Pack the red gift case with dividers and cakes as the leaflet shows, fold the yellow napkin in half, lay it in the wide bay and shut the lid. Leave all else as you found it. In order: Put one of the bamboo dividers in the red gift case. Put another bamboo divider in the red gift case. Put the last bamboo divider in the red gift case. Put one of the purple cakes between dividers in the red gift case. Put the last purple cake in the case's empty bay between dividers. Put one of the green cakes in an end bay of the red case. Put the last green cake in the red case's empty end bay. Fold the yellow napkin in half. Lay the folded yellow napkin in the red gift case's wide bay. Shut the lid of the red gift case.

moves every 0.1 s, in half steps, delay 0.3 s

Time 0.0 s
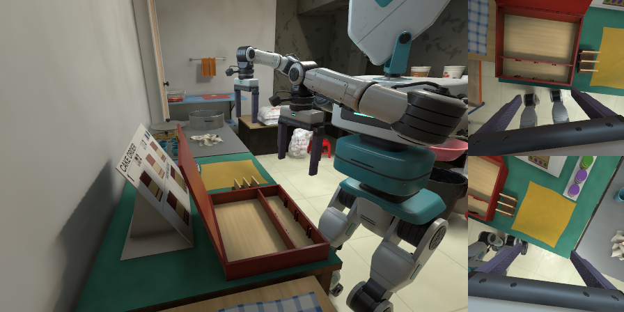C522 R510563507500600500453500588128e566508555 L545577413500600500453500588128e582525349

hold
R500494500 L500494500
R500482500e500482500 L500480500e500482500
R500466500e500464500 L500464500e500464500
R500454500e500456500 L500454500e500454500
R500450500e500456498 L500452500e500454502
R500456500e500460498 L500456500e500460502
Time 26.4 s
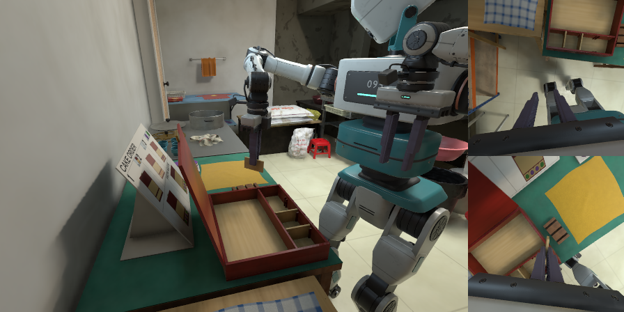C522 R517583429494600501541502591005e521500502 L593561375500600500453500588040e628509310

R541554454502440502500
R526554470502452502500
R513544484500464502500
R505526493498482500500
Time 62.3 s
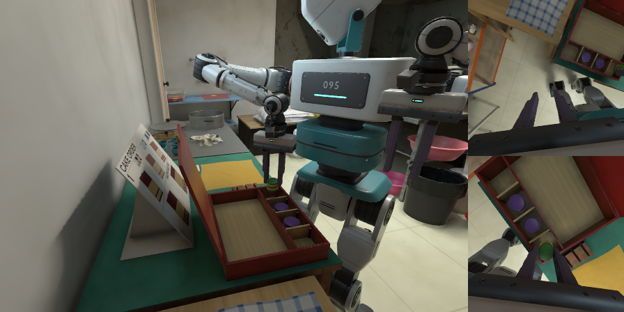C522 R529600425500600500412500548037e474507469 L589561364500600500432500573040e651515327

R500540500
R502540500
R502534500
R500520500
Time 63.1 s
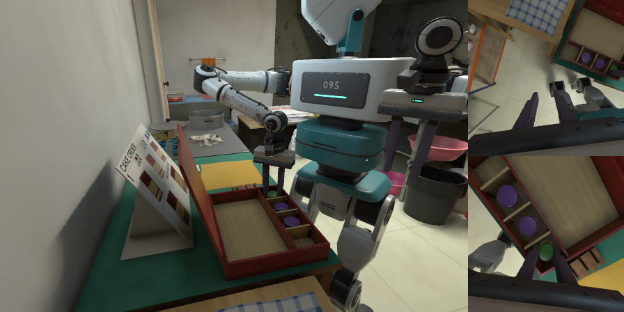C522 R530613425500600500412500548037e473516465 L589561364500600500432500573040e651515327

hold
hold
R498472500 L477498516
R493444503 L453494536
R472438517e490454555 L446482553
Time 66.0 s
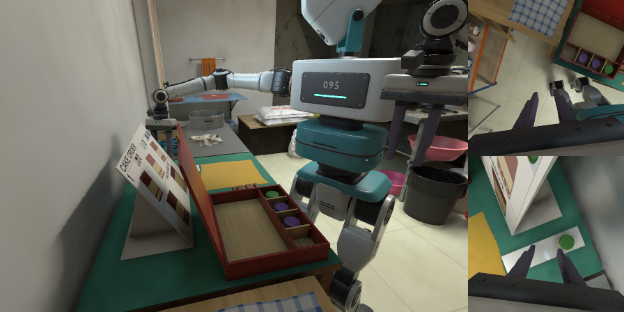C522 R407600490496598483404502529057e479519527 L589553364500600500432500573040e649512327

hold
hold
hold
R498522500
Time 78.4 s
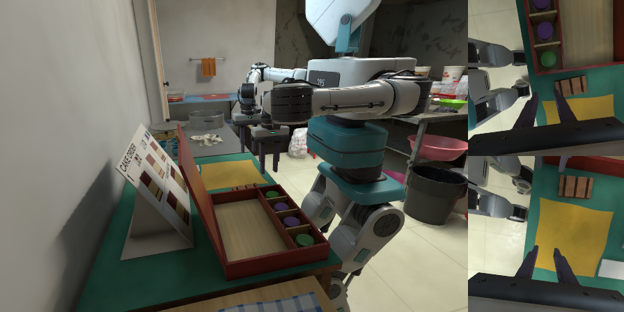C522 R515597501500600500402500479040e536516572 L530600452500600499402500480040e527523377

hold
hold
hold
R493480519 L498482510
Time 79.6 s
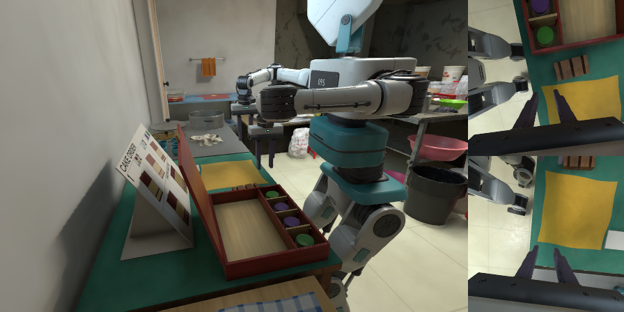C522 R511595527500600499402500481040e558519586 L527606467501600499402500481040e525527393

R511550473
R506528487
hold
hold
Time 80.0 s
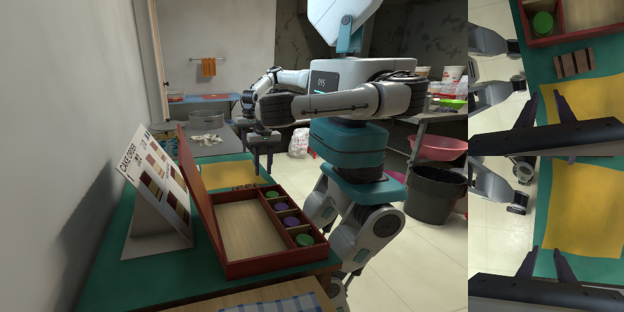C522 R516610522500600500402500481040e553522584 L526611468500600499402500481040e525530394

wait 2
R498500500
hold
R498500500
hold
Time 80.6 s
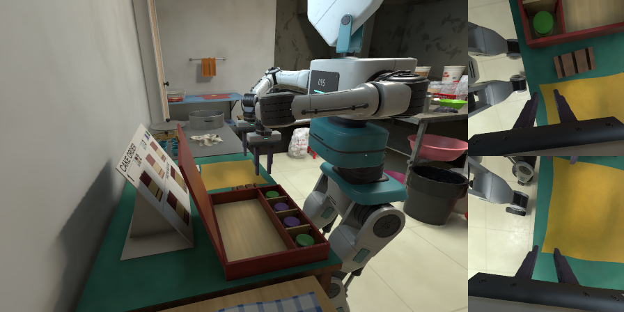C522 R516611521500600500402500481040e553522584 L526611468500600500402500481040e525530394

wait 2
R502518500 L504520503500498500500
R504538499500498500500 L506538503
R502542498 L506542501
R500534498 L504536501
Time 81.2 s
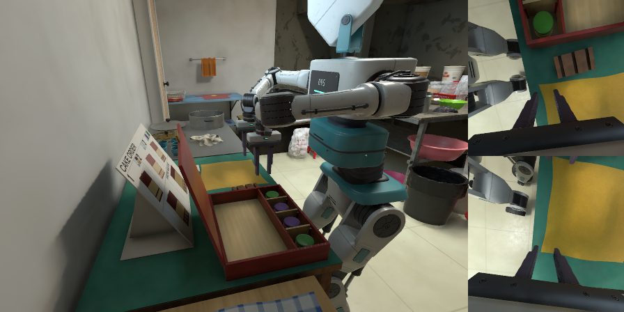C522 R516611521500600500402500481040e552523583 L526611468500600500402500481040e525531395

R500520500 L502520502
L500506500
hold
hold
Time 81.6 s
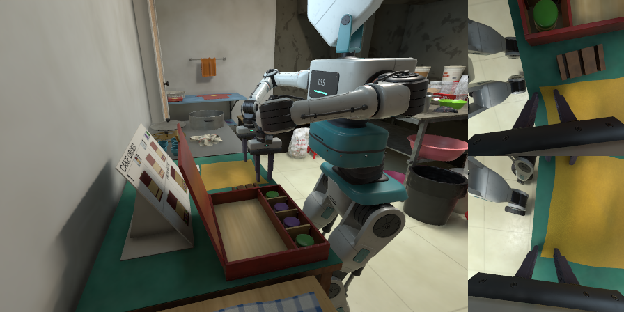C522 R516620521500600500402500480040e550525582 L527619468500600500402500480040e526534396

R502504500
R500504500500500500460 L500504500500500500460
hold
hold
hold
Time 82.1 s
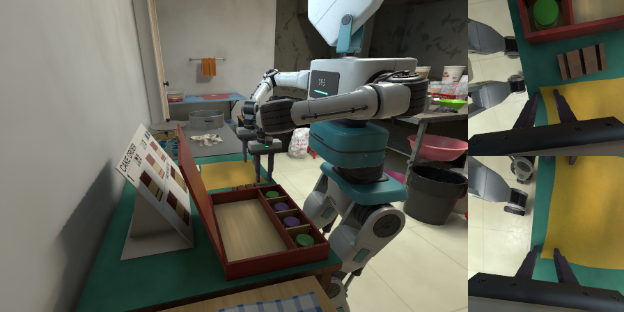C522 R516620521499600500402499480040e551525582 L527619468500600500402499480040e526534396

hold
hold
hold
hold
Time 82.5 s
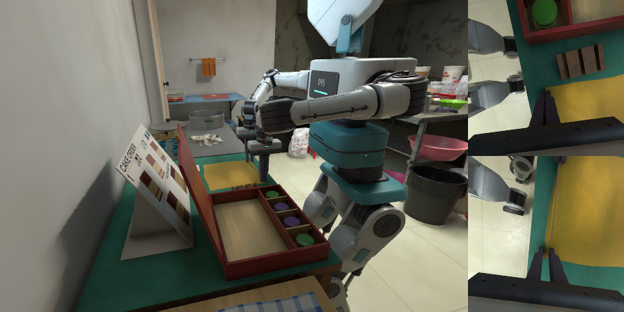C522 R516620521499600500402499480002e550525582 L527619468499600500402499480002e525534396

R500476502 L498476498
R490446498501500496500 L489446496
R473428493e495472495 L473426493500500498500
R459426493e484470489 L459424491
R443432488e469472478 L443434488
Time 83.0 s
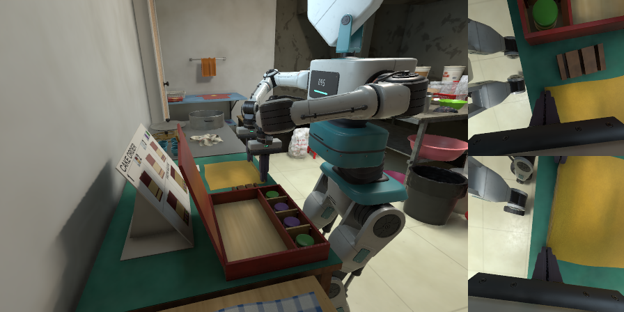C522 R515616521500600500402499480002e551523583 L526616468499600500402499480002e525531395

R429444485 L431446486
R420462484 L420460482
R416476483500500500500 L414476481500500498500
R412492482 L412492480
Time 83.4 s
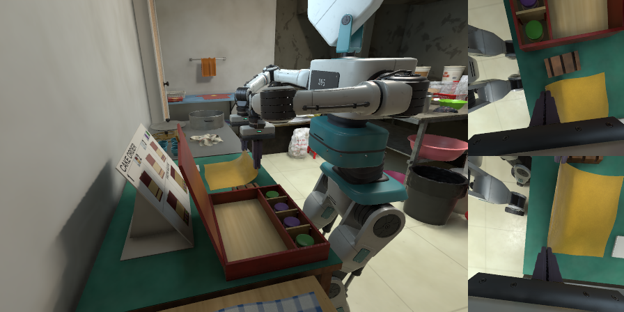C522 R503599518501600500402501480002e545517578 L514599466501600500402500480002e525523392

R412506482500500500500e447498446 L412506482
R416524483500500498500e446504439 L416524483500500500500
R420536484500500498500 L420538484500500498500
R429548485503500496500 L429548485501500496500
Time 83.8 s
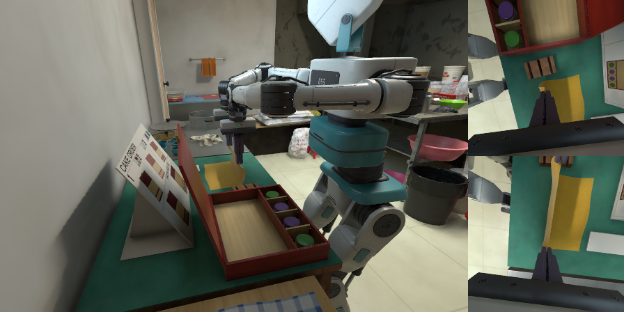C522 R486596515502600500402502480002e533516568 L497596462502600500402502480002e525523394

R441556489503500496500 L441556487501500496500
R459554493501500496500 L457554492503500496500
R474546497501500496538 L472546495501500496538
R486526499 L486526498
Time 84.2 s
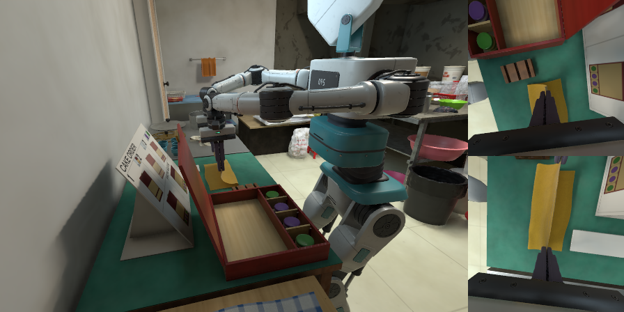C522 R469604511506600501402506480002e523522554 L480604459506600501402506480002e525530403

hold
L500500502
hold
hold
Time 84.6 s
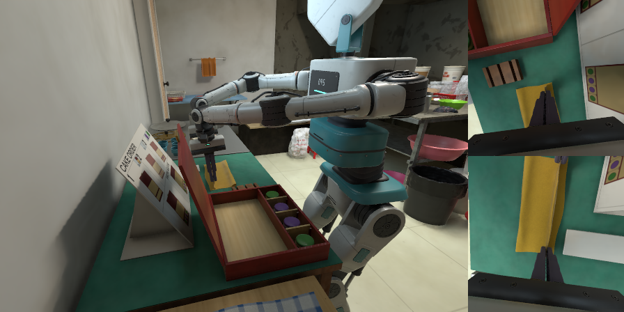C522 R464612511509600501402509480025e520526548 L475612457509600501402509480008e527533410

hold
hold
R498478500499500506500 L498478500499500506500
R502460500498500512500 L502460500498500512500
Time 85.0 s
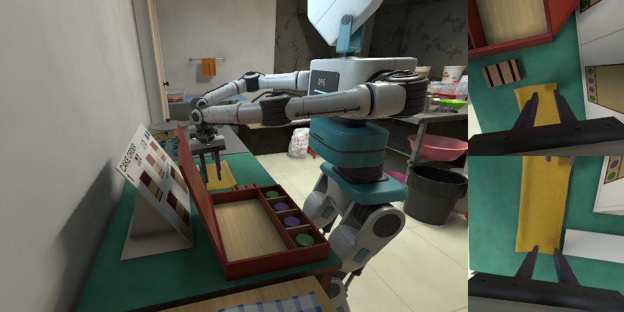C522 R464612511508600501402508480040e520526548 L475612458509600501402509480040e527533410

R531470508498500510500 L531472506498500512500
R561494513499500506500 L561496513
R571508515e539488556 L571510515500500502500
R569514514e533490544 L569514514
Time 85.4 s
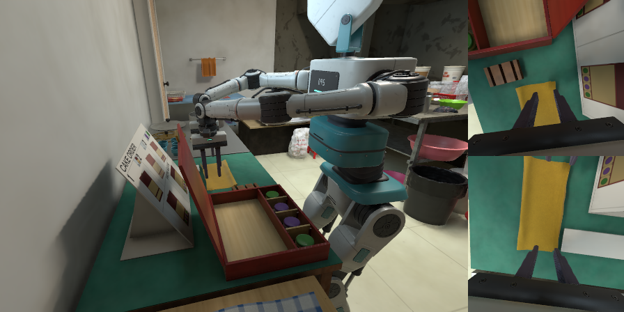C522 R469607512502600500402502480040e523522555 L480607459501600500402501480040e525529402

R555514510500500500500e528498536 L557514512500500500500
R539510509e520500524 L539510507
R521506506 L522506504
R506502501 L506502501
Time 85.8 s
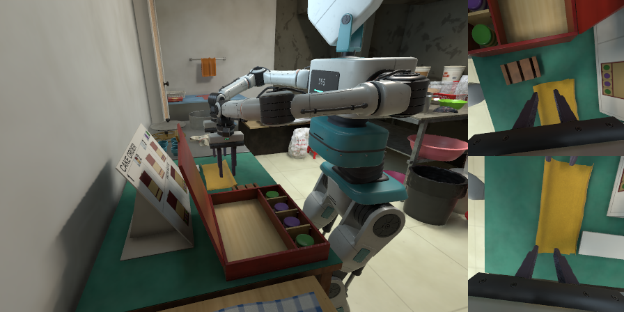C522 R481609514500600500402500480040e531521566 L492609461500600500402500480040e525529395

hold
hold
R501522504500498500500 L509518497500498500500
R501542506500496500500 L513536494500496500500
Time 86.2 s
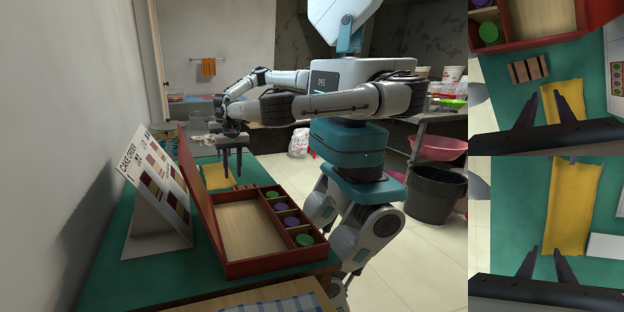C522 R484610515500600500402500480040e532521567 L495610462500600500402500480040e525530394

R501546506 L509546496
R499540504 L502544498
R500524502 L500528500
L500508500
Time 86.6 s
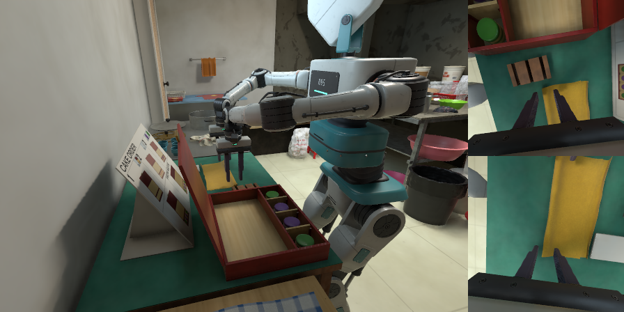C522 R484617516501600500402501478040e532524567 L496616461500600500402500478040e525533393

R500504500
hold
R500504500500500500460 L500504500500500500460
hold
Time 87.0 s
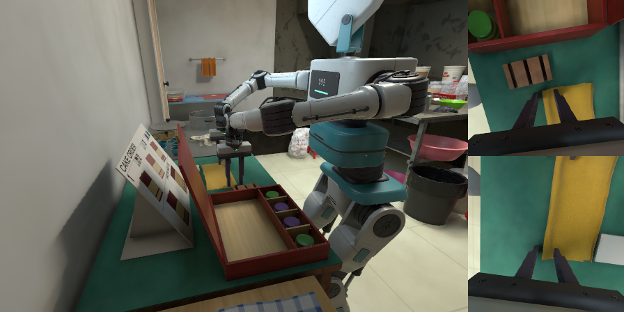C522 R484619516500600500402500478040e532525567 L497619461500600500402500478040e526535394

hold
hold
hold
hold
hold
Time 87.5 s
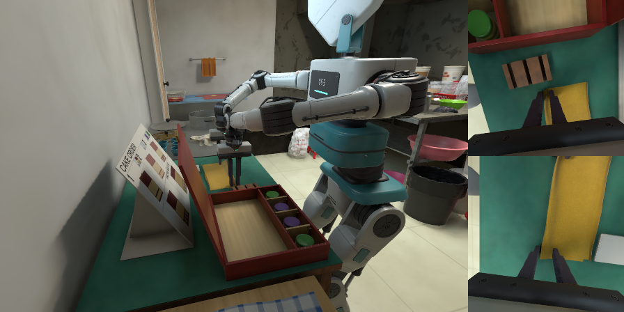C522 R484619516499600500402499478013e532525567 L496619461499600500402499478002e526534394

hold
R498474500498500502500 L500478498500500500500
R494444499497500504500 L496448497499500504500
R490420498499500508500e514464515 L491422496499500508500e495476493
R489410496498500510500e512460512 L489410496497500508500e495446493
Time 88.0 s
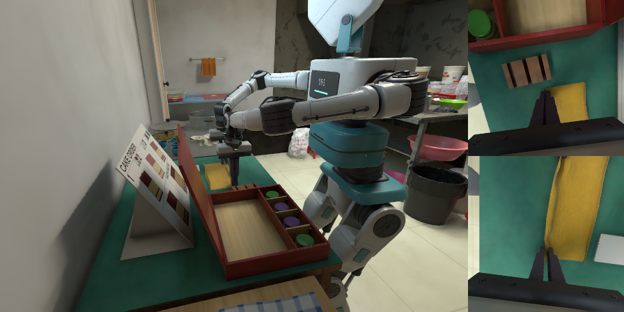C522 R483618516499600500402499478008e533524568 L496617461499600500402499478002e525533393

R488406498499500508500e518464515 L489406496497498508500
R488406498499500508500e514468511 L488406498496500509500
R491410492498500510500e511470506 L489410492496500509500
R491412484498500510500 L491410484498500510500
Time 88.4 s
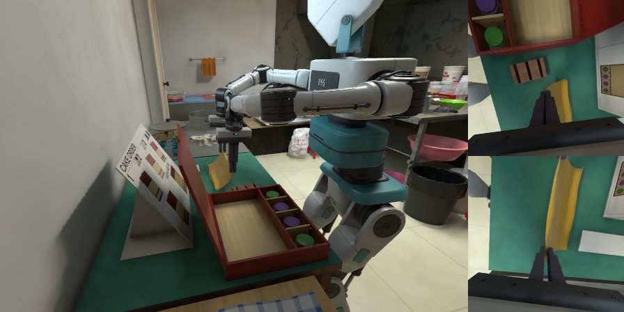C522 R481598515492600498403492478008e536517571 L494598460492600499403492478002e525522391

R496420465498500510500 L494420464498500510500
R500432443499500508500 L500434443497500508500
R506456422499500506500 L508456422499500506500
R510478408e462476451 L512478409499500504500
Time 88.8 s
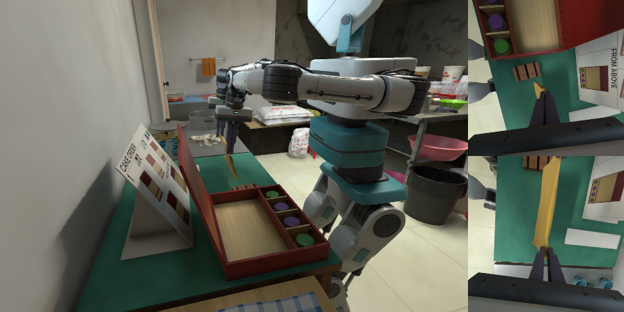C522 R479579511484599496404484478008e538510571 L492579456484599497404484478002e526511387

R515492405500500502500e460478442 L515492405
R515498405e462486442 L515498405498500500500
R515500405498498502500e463488436 L515500403498500502500
R515502403498498502500e466486431 L517502404
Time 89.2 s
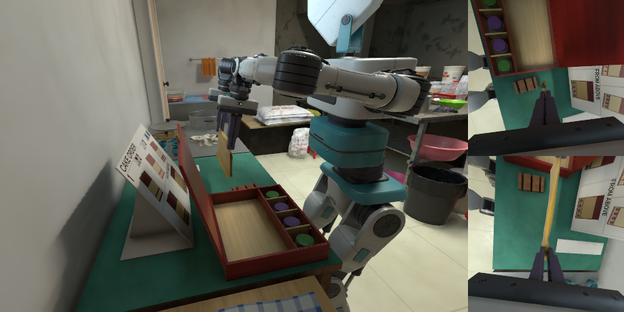C522 R481572492481598496404481478008e530505561 L494572437481598497404481478002e531508368

R517500404497500504500 L517502404498498502500
R517500404 L515500403
R515500405500500502500 L515500403498500502500
R515500405500500502500 L517500404e569506431
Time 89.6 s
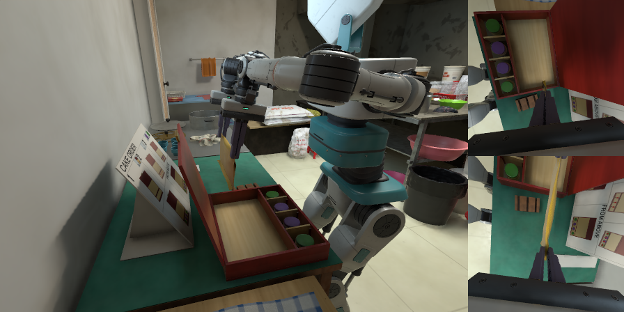C522 R485572470479598495405479478008e522502545 L498572415479598496405479478002e542509349

R517500404497500504500 L517500406500500502500e572506440
R517500404 L517500406
R515500403499500504500e496498410 L517500404498500502500
R515500405e502496407 L515500403497500504500
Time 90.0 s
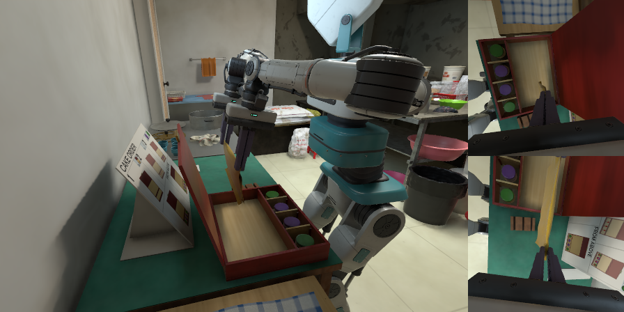C522 R488572449478597495405477478008e516501526 L501572394478597496405477478002e557511334

R517500407e508500412 L515500407
R516500413497498504500e512500421 L516500413
R510500431 L510500431498498502500
R507500452 L507500452
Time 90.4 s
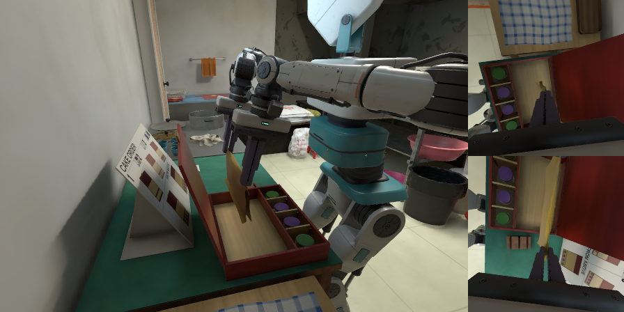C522 R492572427476597495405476479008e517501505 L505572373476597495406475479002e575515324

R504500476 L504500476
R501500494
hold
hold
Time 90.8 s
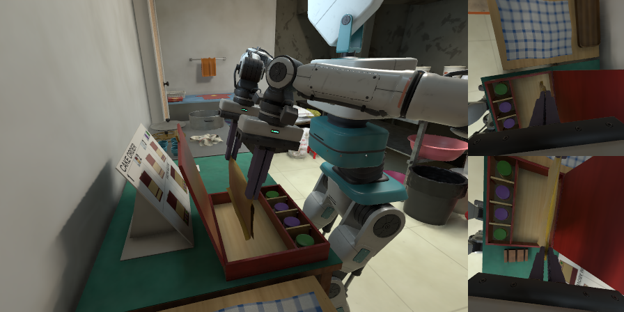C522 R494572416475597494406474478008e519502494 L506572361475597494406474478002e583517321

hold
hold
hold
hold
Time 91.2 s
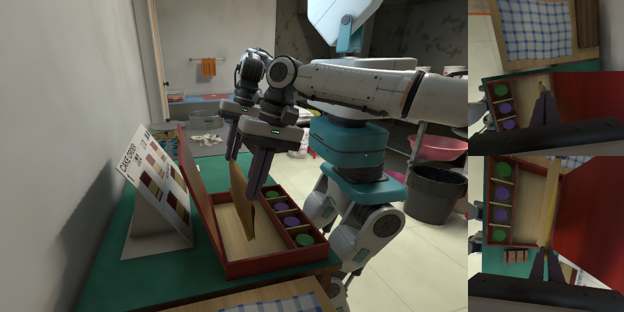C522 R494572416475597494406474478008e519502495 L506572361475597494406474478002e583517321

hold
hold
hold
R480518496 L481518494
